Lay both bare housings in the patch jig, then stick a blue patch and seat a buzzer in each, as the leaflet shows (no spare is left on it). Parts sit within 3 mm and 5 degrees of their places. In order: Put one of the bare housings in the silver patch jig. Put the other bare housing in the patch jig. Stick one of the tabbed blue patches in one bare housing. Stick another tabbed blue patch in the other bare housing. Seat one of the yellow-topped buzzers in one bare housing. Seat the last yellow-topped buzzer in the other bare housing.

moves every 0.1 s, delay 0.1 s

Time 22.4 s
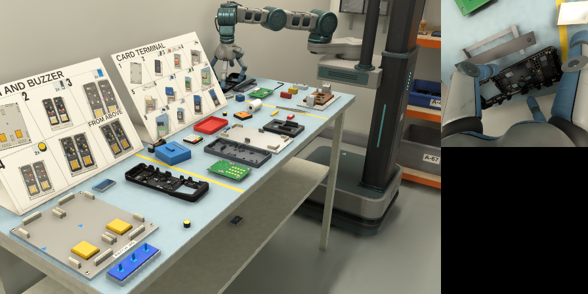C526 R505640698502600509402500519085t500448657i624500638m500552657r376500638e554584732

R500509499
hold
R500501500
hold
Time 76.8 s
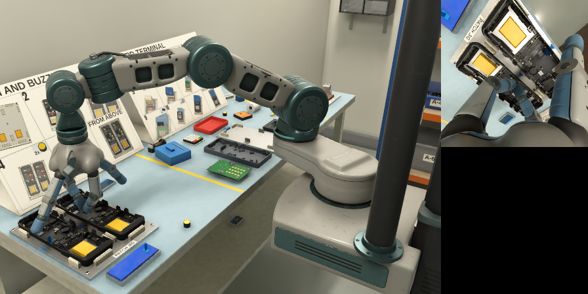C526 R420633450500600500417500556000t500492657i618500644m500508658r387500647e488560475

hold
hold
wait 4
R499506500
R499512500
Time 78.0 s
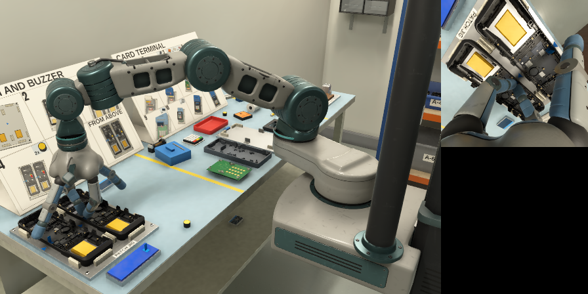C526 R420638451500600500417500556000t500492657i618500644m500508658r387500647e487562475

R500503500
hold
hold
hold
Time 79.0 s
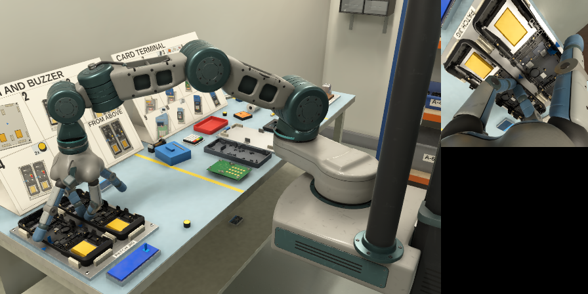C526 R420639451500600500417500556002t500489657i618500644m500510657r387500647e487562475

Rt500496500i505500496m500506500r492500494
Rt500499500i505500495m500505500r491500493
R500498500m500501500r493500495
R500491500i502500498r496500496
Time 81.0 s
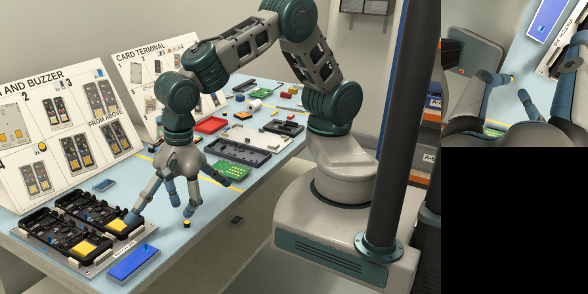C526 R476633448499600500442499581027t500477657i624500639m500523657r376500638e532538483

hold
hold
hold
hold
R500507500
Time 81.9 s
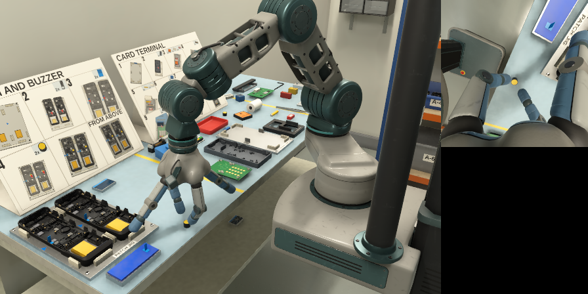C526 R477640448500600500442500581027t500477657i624500638m500523657r376500638e530539482

R500509501
hold
R500501500
hold
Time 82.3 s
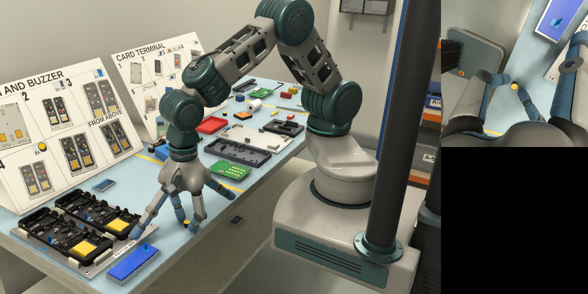C526 R477642448500600500442500581027t500477657i624500638m500523657r376500638e529540481

hold
Rt500505500m500495500
hold
Rt500505500m500495500
Rt500505500m500495500
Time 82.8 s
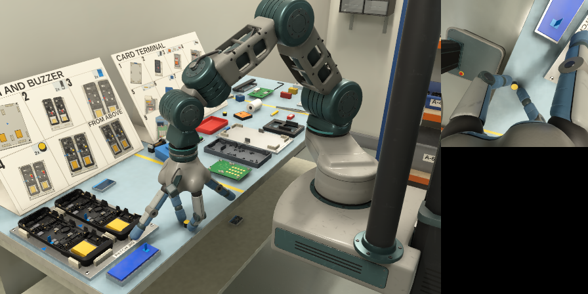C526 R477642448500600500442500581017t500482657i624500638m500518658r376500638e529540481

Rt500505500m500495500
Rt500505500m500495500
Rt500502499m500497498
Ri498500502m500496497r502500502
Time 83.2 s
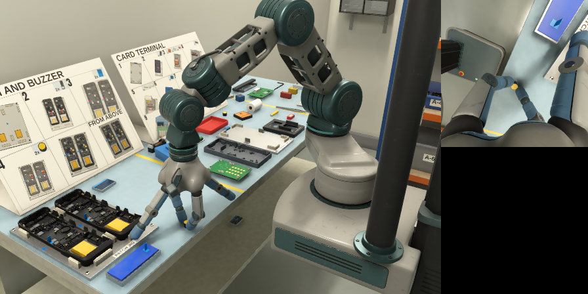C526 R477642448500600500442500581013t500485658i624500639m500516658r376500639e529540481

Ri497500503r503500503
hold
Ri497500502m500497499r503500502
hold
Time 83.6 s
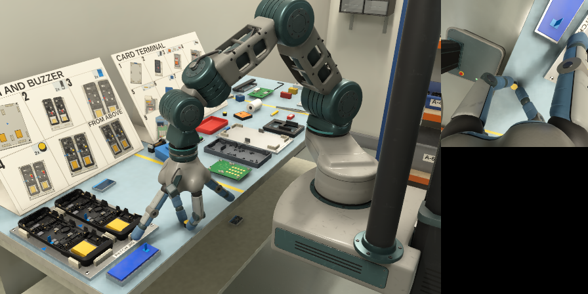C526 R477642448500600500442500581013t500484658i620500641m500516657r380500641e529540481

Ri498500502r502500502
R500499500i496500503r504500503
R500491500
R499482500
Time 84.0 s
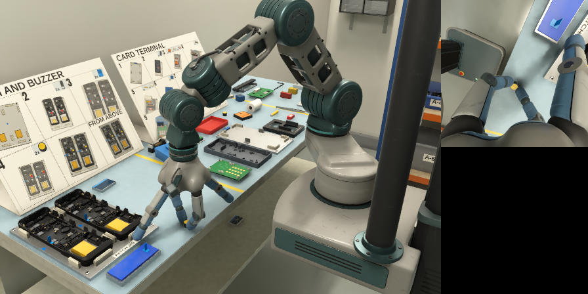C526 R477641448500600500442500581013t500484658i616500645m500516658r384500645e530540482

R495471500500499500500
R488465499500498499500
R471474497501497499500
R455489496501495499500
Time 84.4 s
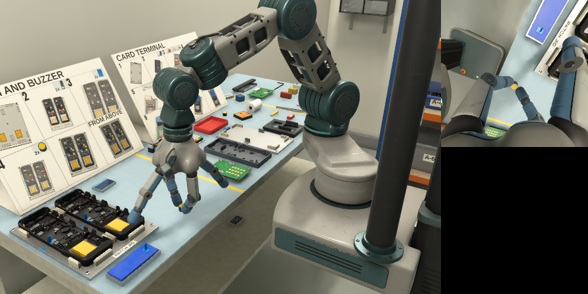C526 R471628448500600500440500580013t500484658i615500645m500516658r385500645e528538483

R446501495501494499500
R445505495501494500500
R445506494501493501500
R445506494500493501500e456526485
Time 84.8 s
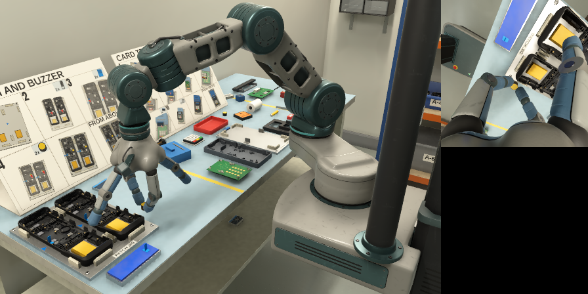C526 R448629446502600501433500574013t500484658i615500645m500516658r385500645e509546478

R444506495500494500500
R445506495500494500500
R447506494501494501500
R451506495501494501500
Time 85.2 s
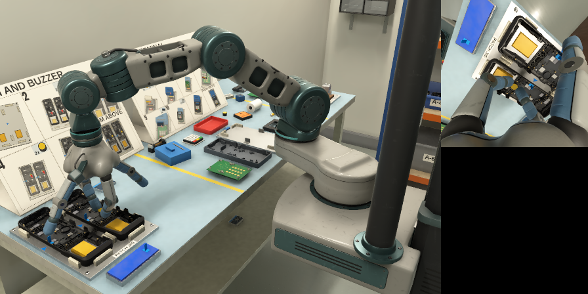C526 R423632443502600502425501567013t500484658i615500645m500516658r385500645e490557471

R460505496500496501500
R469504497500497501500
R480502498500498501500
R488502498
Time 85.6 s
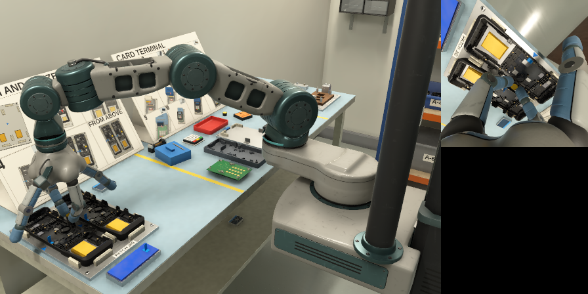C526 R412633442503600502423501564013t500484658i615500645m500516658r385500645e478564466

R494501500500499501500
hold
hold
R500500499
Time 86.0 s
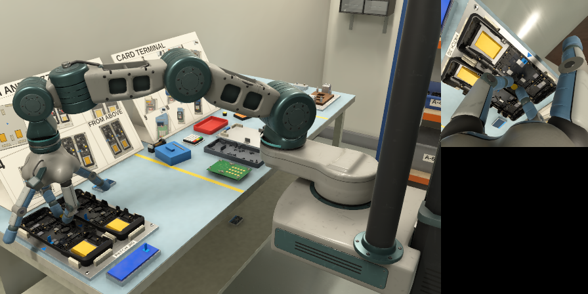C526 R411633442502600502422500563013t500484658i615500645m500516658r385500645e477564465

hold
R500500500
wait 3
R500501500
R500503500
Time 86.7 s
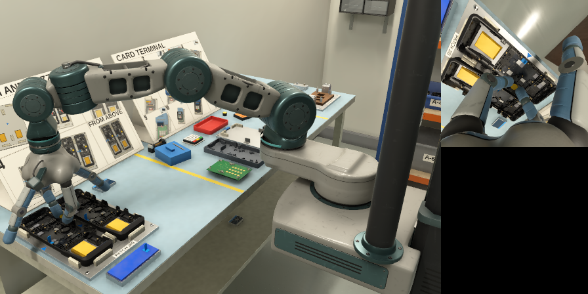C526 R410634442502600502422500563013t500484658i615500645m500516658r385500645e477564465

R500505501
R500506501501501500500
R500506501
R500506499
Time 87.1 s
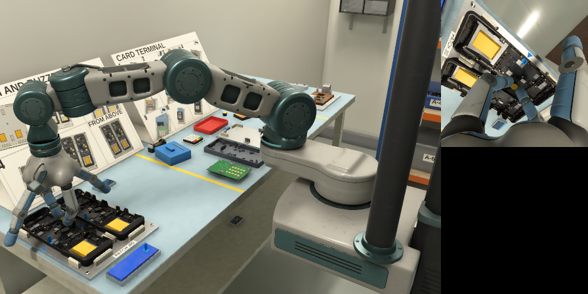C526 R410636443502600503423500564013t500484658i615500645m500516658r385500645e477565465

R500506500
R500506501
R500506501
R500506500
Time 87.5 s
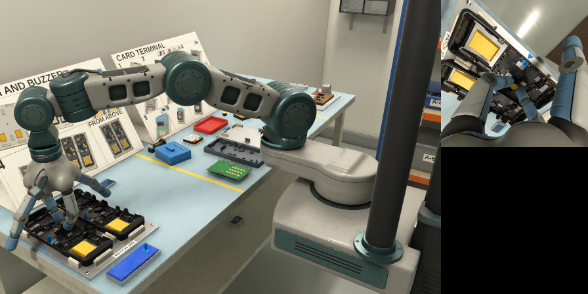C526 R410638443502600503423500564013t500484658i615500645m500516658r385500645e477566465

R500505500
R500504500
hold
hold
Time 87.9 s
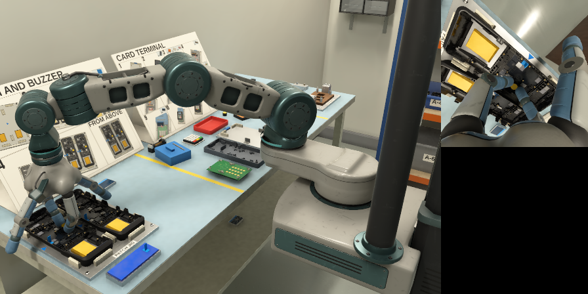C526 R410640443502600503423500564012t500484658i615500645m500516657r385500645e477566465

hold
R500501500m500499500
Rt500501500
Rt500499500m500501500
Rt500497500m500503500
Rt500496500m500504500
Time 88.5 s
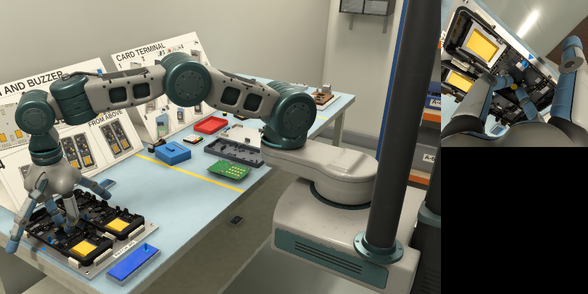C526 R410640443502600503423500564015t500483658i615500645m500516657r385500645e477566465

Rt500497500
hold
Rt500498500m500503500
R500499500m500503501
R500492500m500503501
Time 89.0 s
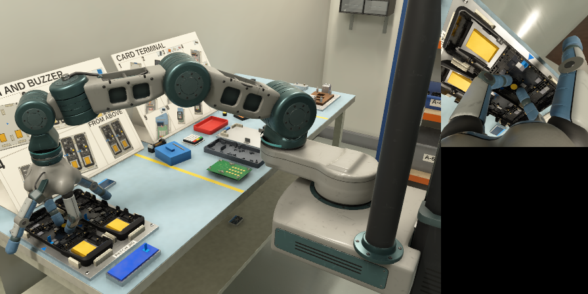C526 R410640443502600503423500564021t500480657i615500645m500519657r385500645e477566465

R500482500i501500499m500501501r499500499
R501468501i505500496r495500496
R503460505500500502500i506500495r494500495
R510461517502500507500t500501500i506500495r494500495
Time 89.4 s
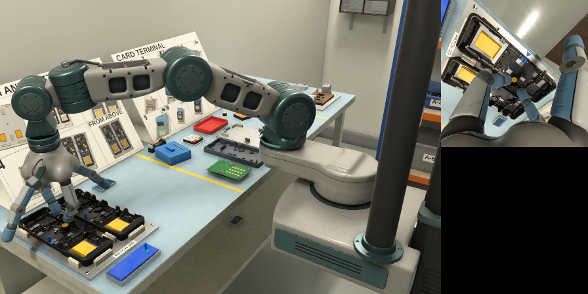C526 R411626444499600503423498564022t500479658i620500641m500521658r380500641e478561465

R518468532504500512500i505500496r495500496
R525479543506500515500
R528489548507499516500
R528493548507499517500
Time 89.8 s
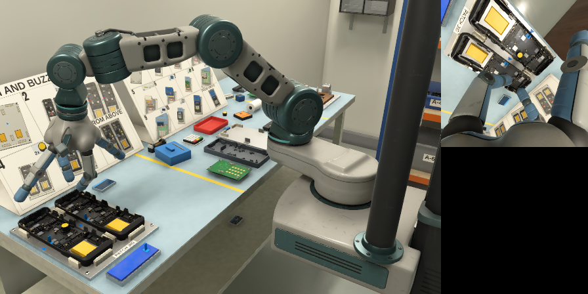C526 R419619460480598509425479562021t500480658i624500638m500520658r376500638e499545475

R528494548506500518500
R528494548506500518500
R528495548506500517500e556485525
R527495548506500517500
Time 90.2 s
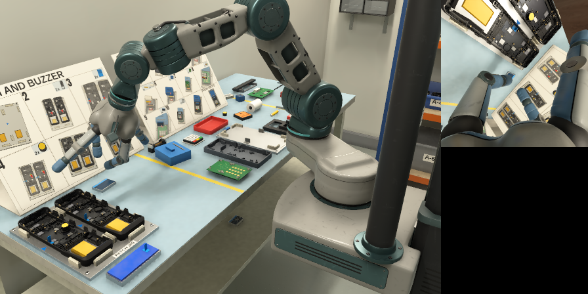C526 R430616480456588518433455559021t500480658i624500638m500520658r376500638e523536487

R527495548506500517500
R527496548507500515500
R527497549507501512500
R526497549507501509500
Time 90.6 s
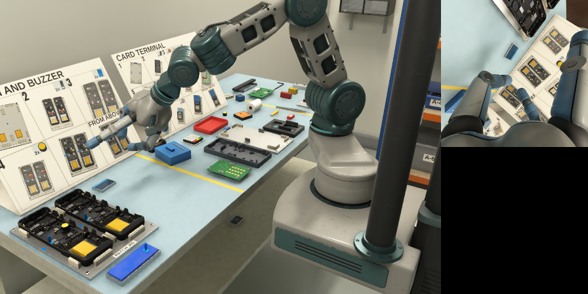C526 R442614503437573527447434553021t500480658i624500638m500520658r376500638e542531495

R525498549506502505500
R525499548507502502500
R526499548507503500500
R526499549507503498500
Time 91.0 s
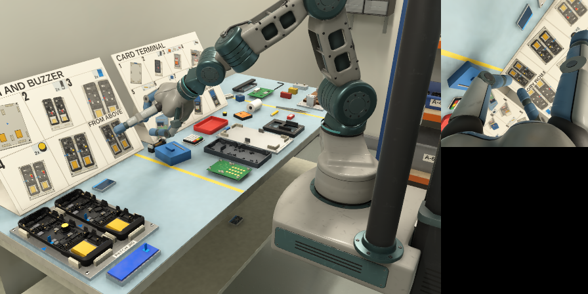C526 R453613523436568536450428548021t500480658i624500638m500520658r376500638e553529499

R525500549506504496500
R524500549505504495500
R525501549504503494500
R525501549501502493500
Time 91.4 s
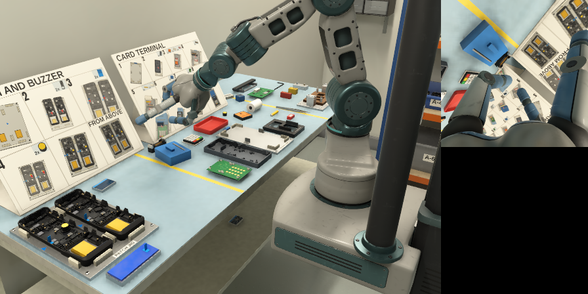C526 R463613542441569542447428545021t500480658i624500638m500520658r376500638e559528503

R525502549498502491500
R525502549495501490500
R525503550493501489500e503506518
R525504550491500488500
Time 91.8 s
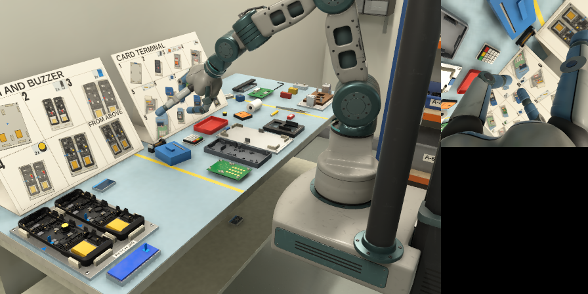C526 R474614562453579539439439550021t500480658i624500638m500520658r376500638e562529509

R525504550489500487500
R524505550488500486500
R523505550487500486500
R523505550487500486500
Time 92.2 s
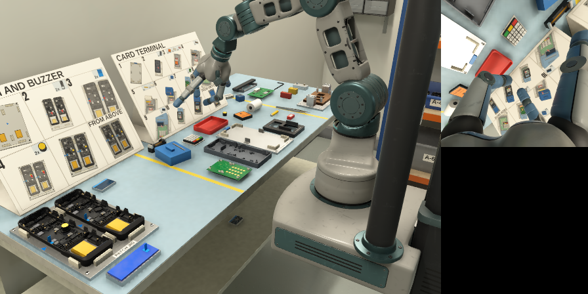C526 R486617585472593521428465559021t500480658i624500638m500520658r376500638e556533523

R524505551488500486500
R524506551488500486500
R524507549488500486500
R521515543489500488500
